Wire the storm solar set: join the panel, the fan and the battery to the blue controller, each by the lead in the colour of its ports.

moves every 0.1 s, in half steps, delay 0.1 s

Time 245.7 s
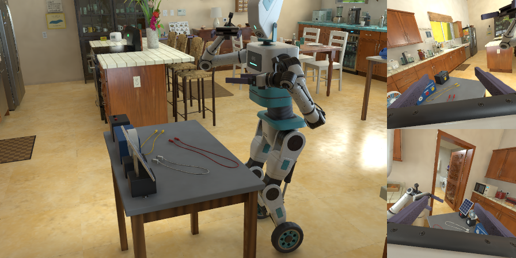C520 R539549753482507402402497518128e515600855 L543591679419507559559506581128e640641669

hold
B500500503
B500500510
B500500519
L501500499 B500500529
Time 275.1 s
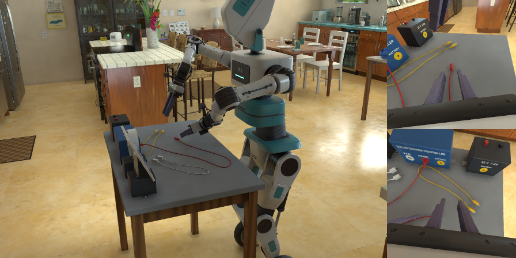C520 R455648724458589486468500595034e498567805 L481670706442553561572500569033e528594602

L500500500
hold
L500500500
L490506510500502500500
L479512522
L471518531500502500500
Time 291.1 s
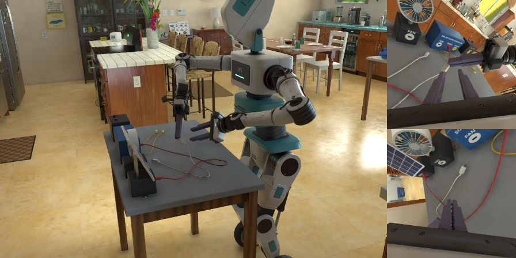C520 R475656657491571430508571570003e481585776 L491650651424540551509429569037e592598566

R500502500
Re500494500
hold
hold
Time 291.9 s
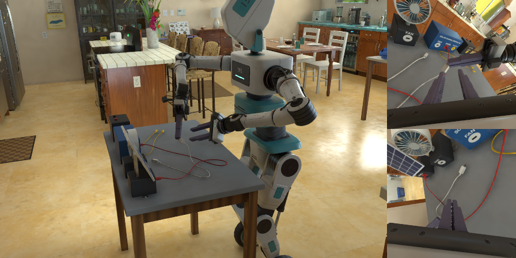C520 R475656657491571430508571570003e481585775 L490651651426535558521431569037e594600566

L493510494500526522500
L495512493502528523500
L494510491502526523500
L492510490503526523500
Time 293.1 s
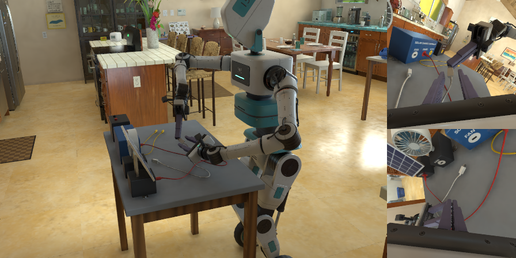C520 R475656657491571430508571570003e481585775 L480659654448510585567443548037e583627577

L497500504
hold
L500500500500500500462
hold
hold
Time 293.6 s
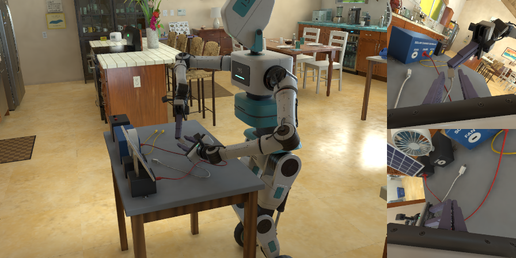C520 R475656657491571430508571570003e481585775 L480659654448510585567443548018e583627577

hold
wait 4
R500500500500500500530
hold
hold
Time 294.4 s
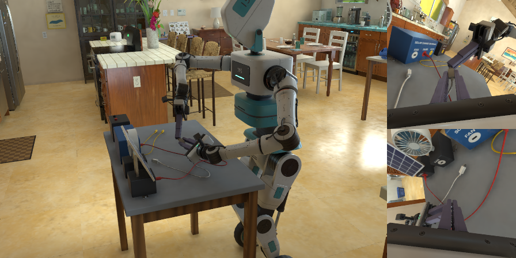C520 R475656657491571430508571570014e481585775 L480659654448510585567443548017e583627577

hold
hold
hold
R499494506
R499482516
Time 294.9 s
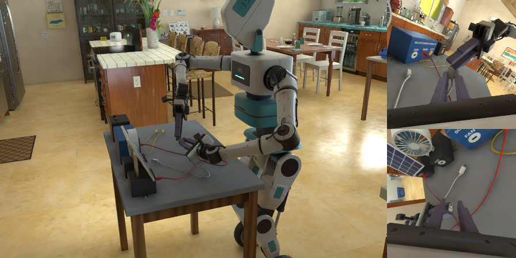C520 R475656657491571430508571570033e481584776 L480659654448510585567443548017e583627577

R500466533
R503454547
R497456565504500501500e525464558 L498500500496496499500
R486470579514500501500 L491502502492488500500
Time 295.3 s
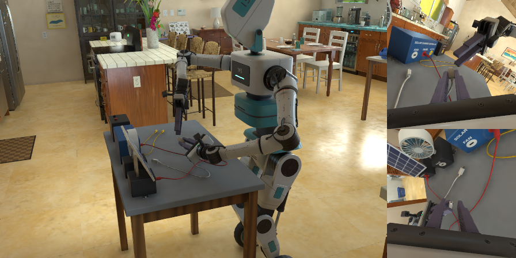C520 R475648665491571430508571570033e485578787 L480659654447510584567443548017e583627576

R476484589520502500500 L485506505487482502500
R470494596522502500500 L480510508484476501500
R468500598522502502500 L476510509480472498500
R466504597520502502500e531494547 L473510511478472498500
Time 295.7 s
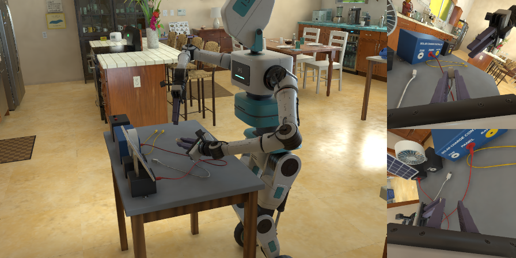C520 R468645688489581442508558581033e492575799 L476661656433520572556451566017e585625575

R464508597520502502500e531492541 L471510512480472498500
R460508596522502502500 L471510514480472496500
R462510596522502500500 L469510514480472496500
R462510596524502501500 L467512512481472494500
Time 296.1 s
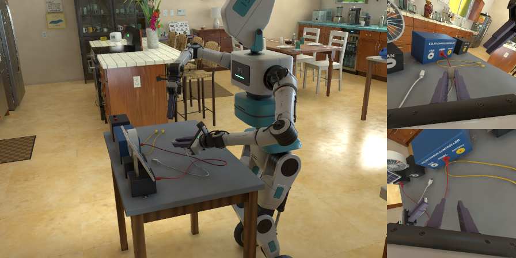C520 R461646707487588454509547588033e499575807 L470663659422530555542460582017e574618574

R467508583524502501500 L467514514481472492500
R476506560522502502500 L465516511479472492500
R485504536516502501500 L463516511480472490500
R493500515 L461514511482470490500e425510550
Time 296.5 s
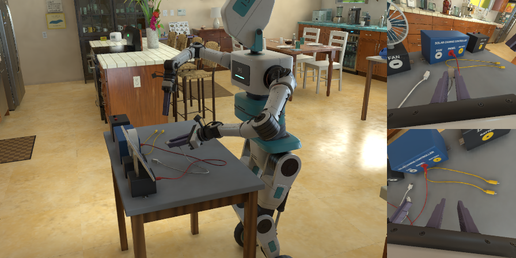C520 R455648723486594469510533594033e500574809 L462666662415541532522471593017e557615581

L461514511482470488500e427514559
R500500500 L460514508482472488500e428508565
L456512505484472489500
L454514505484472487500
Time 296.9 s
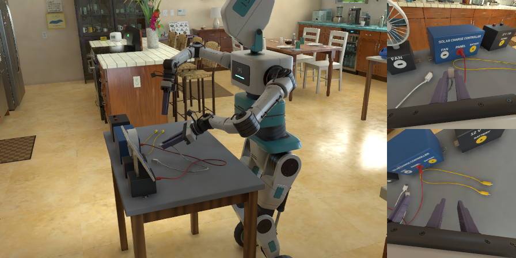C520 R454648724486595471510531595033e500574809 L452669664415552504496485599017e541617595

L453512503485472485500
L453512501487472485500
L457510500488474487500
L468508498492480490500
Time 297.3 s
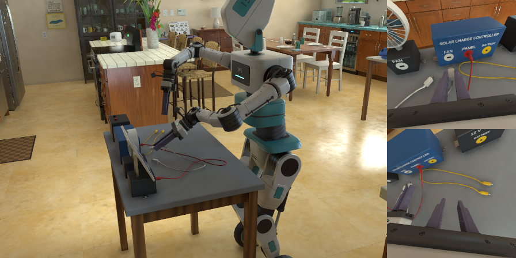C520 R454648724486595471510531595033e500574809 L442672664423561481474497597017e529617612

L480504498495488493500
L490500498
hold
L500500500
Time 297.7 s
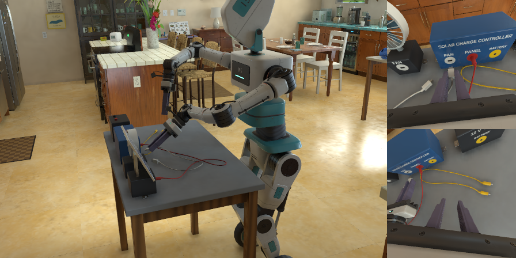C520 R454648724486595471510531595033e500574809 L439673664426563475469500595017e527617617

hold
L498500500
L495498497
L491498496
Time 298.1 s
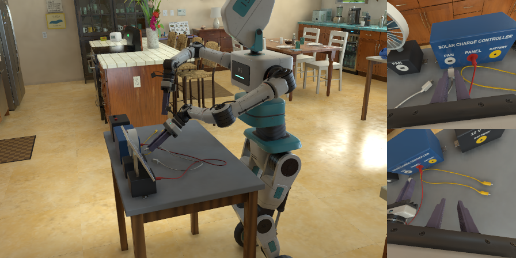C520 R454648724486595471510531595033e500574809 L439673664426563476469500595017e527616617

L489498496
L488496498
L489496496
L491498496
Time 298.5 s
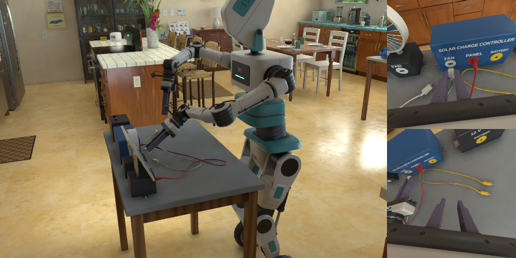C520 R454648724486595471510531595033e500574809 L436672663426563476469500595017e526616617

L491498496
L490500498
L492504498
L494506499
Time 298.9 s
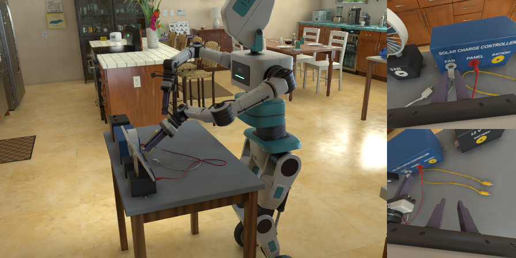C520 R454648724486595471510531595033e500574809 L434672662426563476469500595017e526616618

L494506499
L494506499
L493504496
L489502496
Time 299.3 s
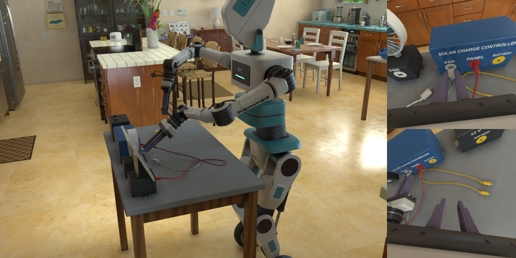C520 R455648724486595471510531595033e500574809 L433672662426562476469500595017e526616618

L485502493
L483502493
L479502492
L476502489
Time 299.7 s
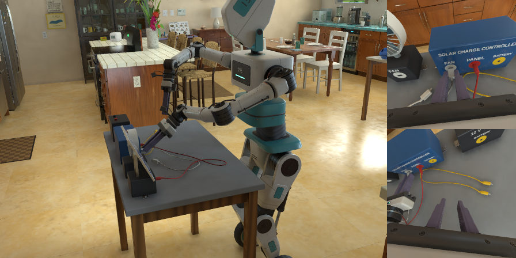C520 R455647724486594471510531595033e500574809 L433672662426563476469500595017e526615619

L472502488
L472500488
L470500488
L466500487
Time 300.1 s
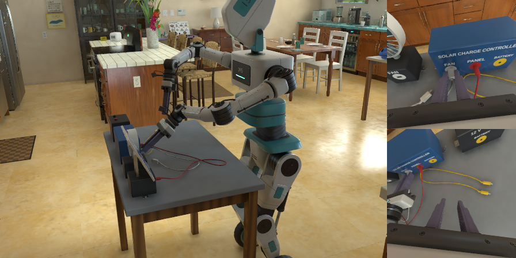C520 R455647724485594471510531595033e500574809 L432672662427564476469500595017e525615619

L462500486
L496504499499500504500
hold
L496502499
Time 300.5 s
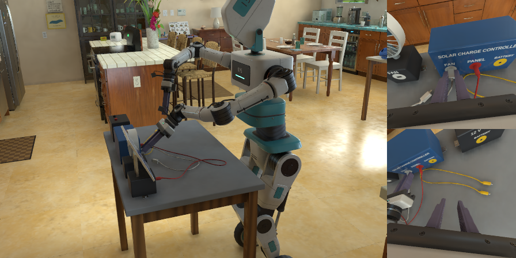C520 R454648724486595471510531595033e500574809 L432673662427563476469500595017e525615619

hold
hold
hold
L498500500501502504500
L500500500
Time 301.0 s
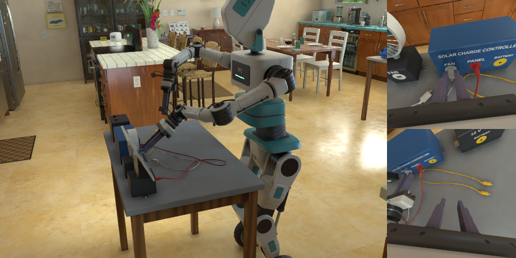C520 R454648724486595471510531595033e500574809 L432673662426563476469500595017e526616619

L502500500
hold
hold
L502500500498500500516
hold
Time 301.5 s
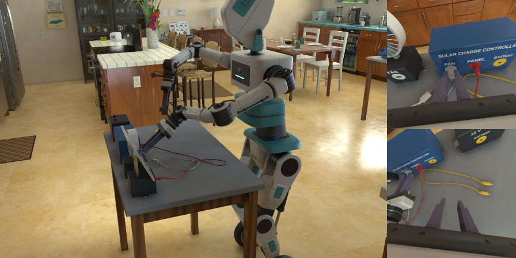C520 R454648724486595471510531595033e500574809 L432673662425562476469499595017e526616618

L502500500500500500500
hold
hold
hold
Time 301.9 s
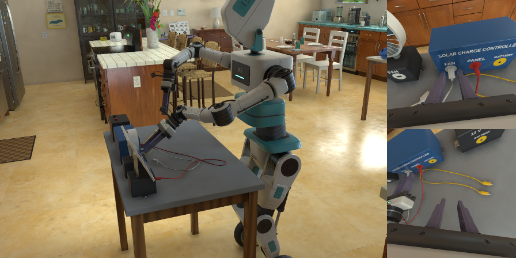C520 R454648724486595471510531595033e500574809 L432673662425562476469500595033e526616618

L504496501
L512486502
R503504486500502498500 L521472506
R505508464502508498500 L533460511
R508512438503512496500 L545456499501500496500
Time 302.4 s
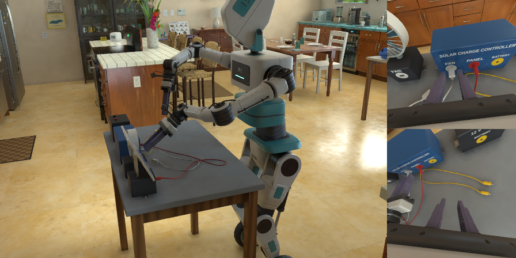C520 R455648722486595471512531594033e498573806 L435668663425562476469500595033e526614616

R515516415503514495500 L560458477502500490500
R519516406503514495500 L566462458505500487500
R521516404503514496500e457482408 L568468446505500487500
R523516405503514496500e464484405 L569472441503498486500
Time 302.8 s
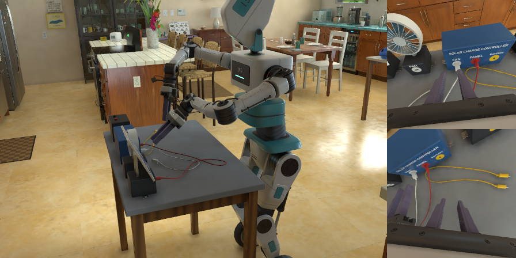C520 R458652703487596475523527594033e487570788 L449659657430568478470499595033e531609603

R521516404501512496500e470492406 L566476436503498486500
R519518404501512496500 L564480433505500487500
R517520404501512496500 L565482431505500487500
R513520405501512496500 L563484429503498486500
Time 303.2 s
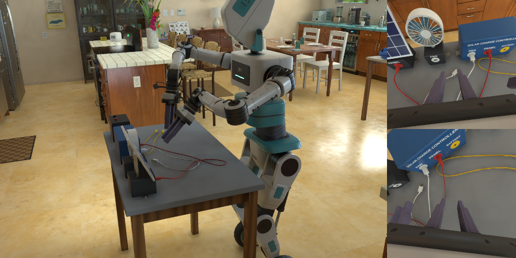C520 R463656682488597478533524591033e482570765 L463654643436575480470499595033e542605588

R507522405501512496500 L561486429503498486500
R501526406501512496500 L561488429503500484500
R494532407501512496500 L560488426505500485500
R486536409501512496500 L560488426505500485500
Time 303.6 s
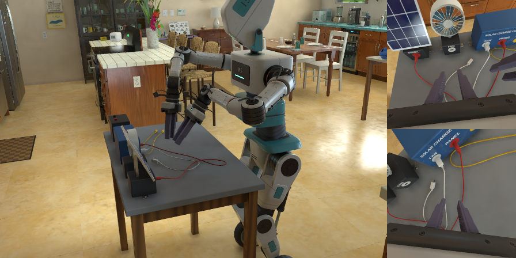C520 R464661661490598481542522588033e481576742 L477651628445581482469500595033e558600575

R473538413500508498500 L560488426503500484500
R468538428498504500500 L554488435503498484500
R467532451498502502500 L542492451505498485500
R473520472 L526494473504500489500
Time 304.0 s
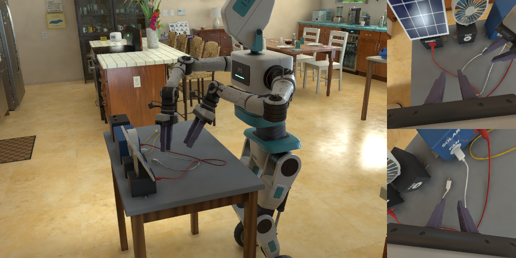C520 R458670643491598482548520586033e487586724 L490648612455588486469500595033e573596568

L509498487
hold
R498500502
L500500502
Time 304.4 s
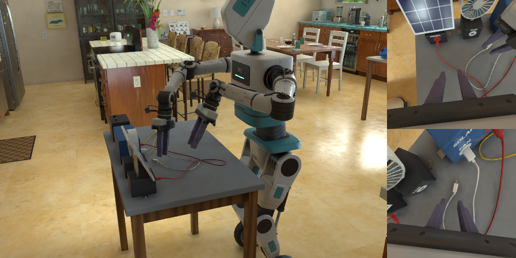C520 R456671641490598482547521586033e487587722 L492648610457589486469500595033e575595568

R491504504500500500494
R475510513500504500500
R463516521500506500500
R456520526500506500500
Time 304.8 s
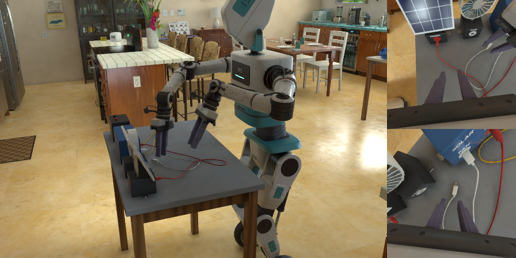C520 R453673643490598482549521585033e487589723 L492648610457589486469500595033e575595568

R456524526
R458530524500502500500
R470530518
R482524509
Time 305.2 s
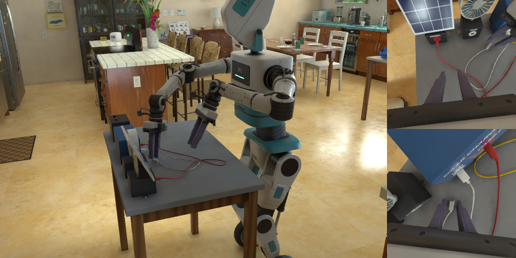C520 R443679649490598482551520584027e487595724 L492647610457589486469500595033e575595568

R491514504
R498506502
hold
R500502500500502502473
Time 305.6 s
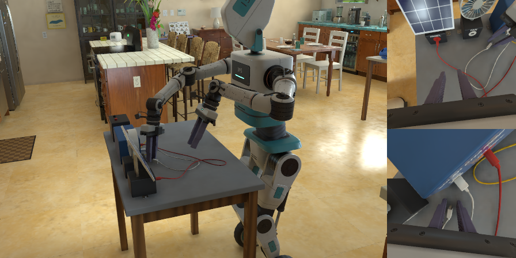C520 R442681650490598482551521584027e488596723 L492647610457589486469500595033e575595568

hold
R500502500500500500500
hold
hold
